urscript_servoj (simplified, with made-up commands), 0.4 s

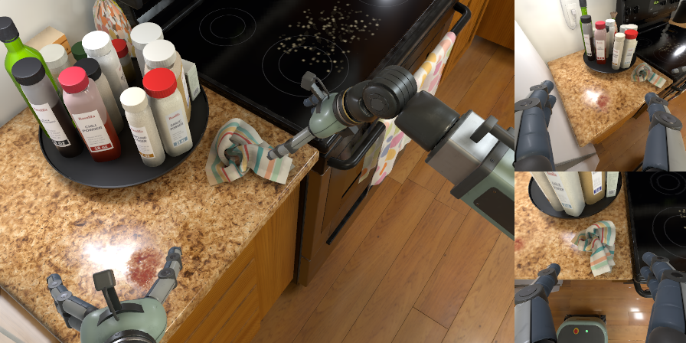R joints 4 102 35 5 -63 82, 648 -198 1087, 63 3 -77, 4 -100 0, 119, tips 0 -68 146, 12 68 147, -12 68 147. L joints 21 111 47 45 -72 34, 638 219 1227, 74 -44 -51, -55 -83 -8, 126, tips 0 75 145, 12 -74 147, -12 -74 147. Torso joints 674. Camera 331 302 1820, 36 -43 -83, -80 -60 -3
right: servoj([0.0783, 1.7759, 0.035, 0.0865, -1.0956, 1.4358])
right: rq_move(14)
right: set_thumb([0.000, -0.068, 0.146])
right: set_index([0.012, 0.068, 0.147])
right: set_middle([-0.012, 0.068, 0.147])
left: servoj([0.3653, 1.9381, 0.047, 0.7869, -1.2486, 0.5966])
left: rq_move(0)
left: set_thumb([0.000, 0.075, 0.145])
left: set_index([0.012, -0.074, 0.147])
left: set_middle([-0.012, -0.074, 0.147])
set_torso([0.674])

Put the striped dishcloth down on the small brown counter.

right: servoj([0.0855, 1.8333, 0.021, 0.0893, -1.1563, 1.4339])
right: rq_move(0)
right: set_thumb([0.000, -0.075, 0.146])
right: set_index([0.012, 0.074, 0.147])
right: set_middle([-0.012, 0.074, 0.147])
